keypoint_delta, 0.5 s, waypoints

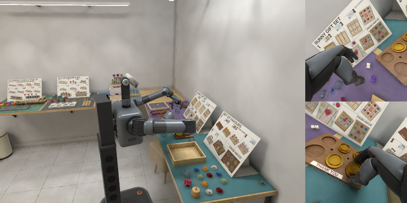R 218 835 1445, -3 99 17, 99 0 17, 49, tips 17 14 124, 26 79 125, 6 79 125, -13 42 57. L 224 715 1724, 0 100 0, -100 0 -5, 62, tips 17 -7 124, 27 -86 125, 6 -86 125, -13 -40 66. Base. Camera 871, 0 35 94, 100 1 0

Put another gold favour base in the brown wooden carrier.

R498504512519504475490504470t501514499i499493500m500494499r500499500 L500500500495500500504500501t500500500i501500500m500499500r500500500 B500500500
